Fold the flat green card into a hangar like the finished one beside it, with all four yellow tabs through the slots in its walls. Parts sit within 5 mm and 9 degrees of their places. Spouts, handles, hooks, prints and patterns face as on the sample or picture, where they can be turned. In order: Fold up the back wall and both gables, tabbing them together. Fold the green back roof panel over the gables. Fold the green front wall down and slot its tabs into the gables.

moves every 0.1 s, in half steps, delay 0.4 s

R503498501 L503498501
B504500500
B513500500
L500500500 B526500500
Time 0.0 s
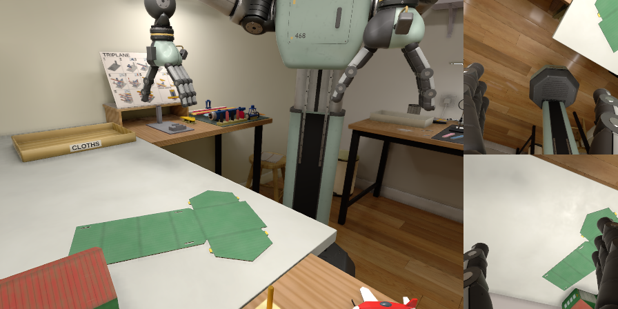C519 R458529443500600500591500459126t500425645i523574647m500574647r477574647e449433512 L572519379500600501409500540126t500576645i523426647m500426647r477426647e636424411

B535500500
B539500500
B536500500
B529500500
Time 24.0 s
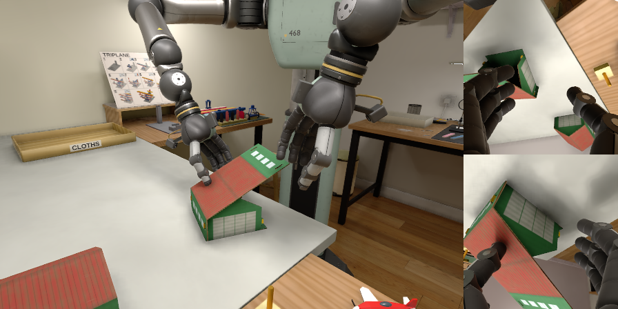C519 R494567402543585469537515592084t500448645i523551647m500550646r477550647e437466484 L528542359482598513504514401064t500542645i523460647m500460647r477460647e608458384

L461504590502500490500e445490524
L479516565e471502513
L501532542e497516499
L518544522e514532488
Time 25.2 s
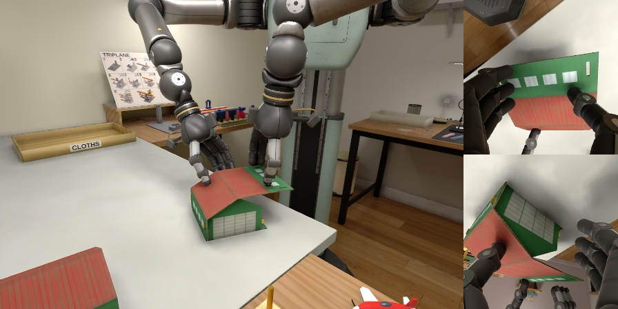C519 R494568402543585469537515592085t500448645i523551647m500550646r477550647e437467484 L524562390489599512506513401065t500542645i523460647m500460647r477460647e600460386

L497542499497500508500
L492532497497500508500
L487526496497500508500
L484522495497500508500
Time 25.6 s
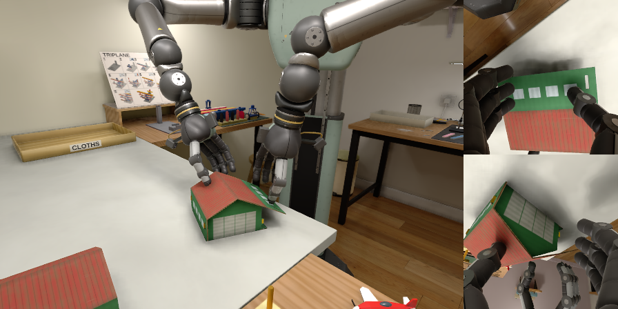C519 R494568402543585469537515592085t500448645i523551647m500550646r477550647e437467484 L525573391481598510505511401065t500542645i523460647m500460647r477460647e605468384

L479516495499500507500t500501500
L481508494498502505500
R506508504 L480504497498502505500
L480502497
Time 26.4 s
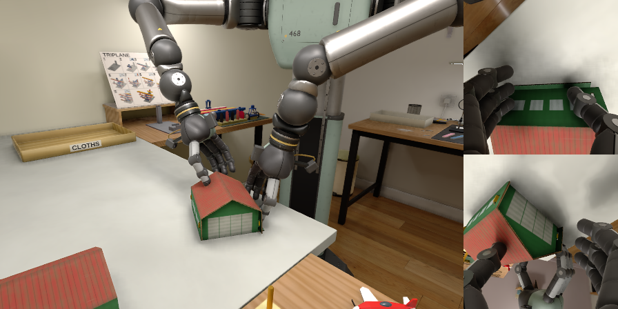C519 R493568402542585468537516591085t500447644i523551647m500550646r477550647e437467485 L519581388473596507504508400064t500542645i523460647m500460647r477459647e604474385

Rt500508502
Rt500509502 Lr500502500
R505500502 L496494502
R497488499t500510502 L510492506
R492470497 L523484510r500502500
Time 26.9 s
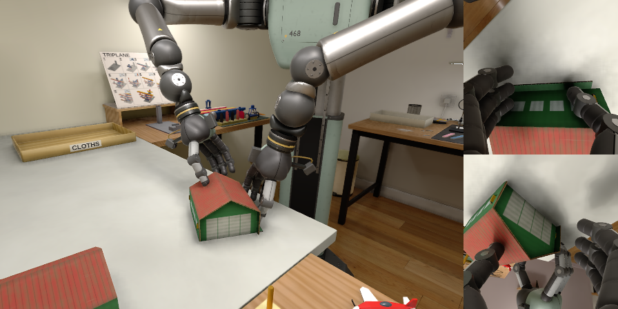C519 R493568402542585468538516591087t500445645i523551647m500550646r477550647e437467485 L518581388473596507503508400064t500542645i523460647m500460647r477458647e603475386

R486452498t500507500 L536468513
R482442505t500498499 L541454515502498499500r500501500
R483442515t500495499 L537444510502500495500r500499500
R484440526t500494499e490468532 L530436502503500489500
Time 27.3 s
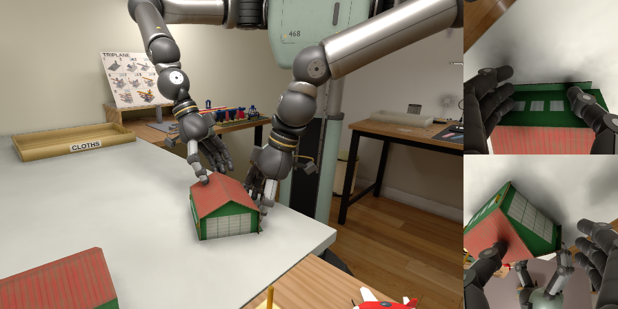C519 R492565402543585470537514592080t500452646i523551647m500550646r477550647e437465485 L520580389472596507503508400065t500542645i523460647m500460647r477460647e606474385

R480438535e490466541 L528428497507500483500
R483452533 L521438496507500483500
R494478519 L511470499
hold
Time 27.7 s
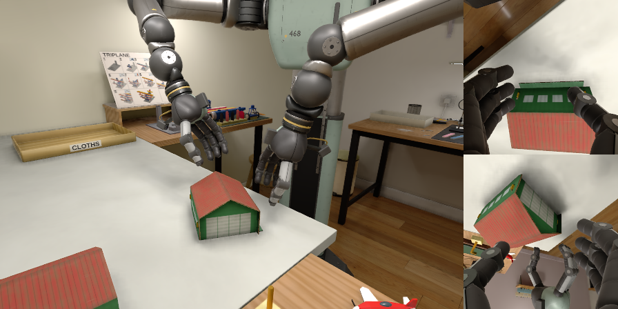C519 R488553405543585470537514592082t500450645i523551647m500550646r477550647e435459492 L528568391476597508504509400065t500542645i523460647m500460647r477460647e613466383

hold
hold
hold
hold
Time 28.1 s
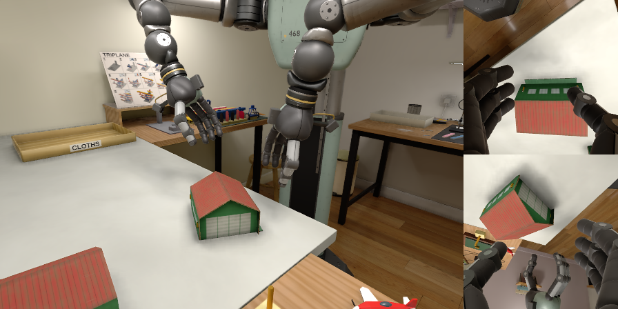C519 R485546409543585470537514592084t500448645i523551647m500550646r477550647e433456498 L530560390483598511505512401065t500542645i523460647m500460647r477460647e611461383

R502498504
R502498504
L503498501
hold
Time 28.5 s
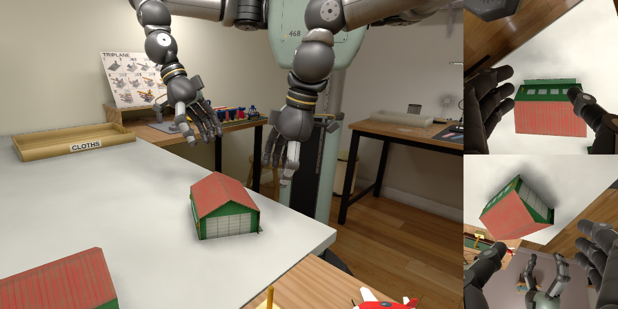C519 R485546409543585470537513592084t500448645i523551647m500550646r477550647e433456497 L530560390483598511505512401065t500542645i523460647m500460647r477460647e611460383

hold
hold
hold
hold
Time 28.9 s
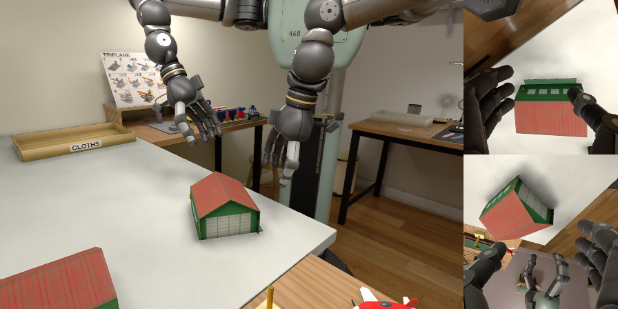C519 R485546409543585470537513592084t500448645i523551647m500550646r477550647e433456498 L530560390483598511505512401065t500542645i523460647m500460647r477460647e611460383

hold
hold
hold
hold
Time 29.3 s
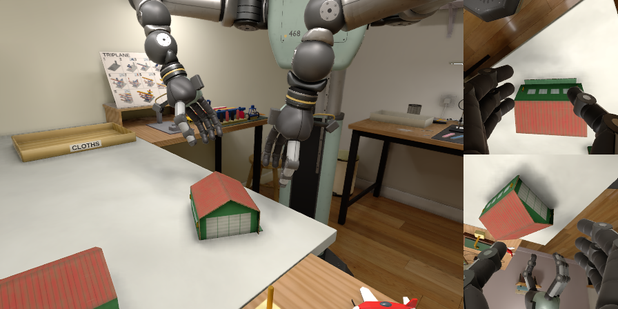C519 R485546409543585470537513592084t500448645i523551647m500550646r477550647e433456498 L530560390483598511505512401065t500542645i523460647m500460647r477460647e611460383

hold
hold
hold
hold
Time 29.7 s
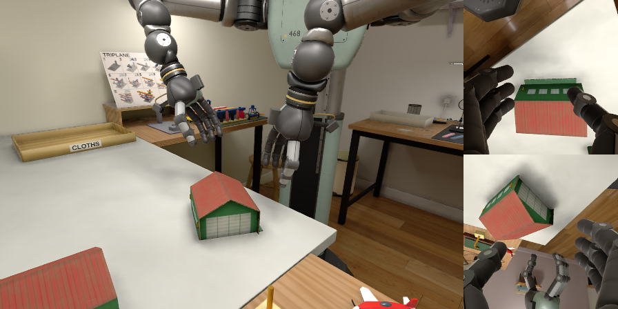C519 R485546409543585470537513592084t500448645i523551647m500550646r477550647e433456498 L530560390483598511505512401065t500542645i523460647m500460647r477460647e611460383

done
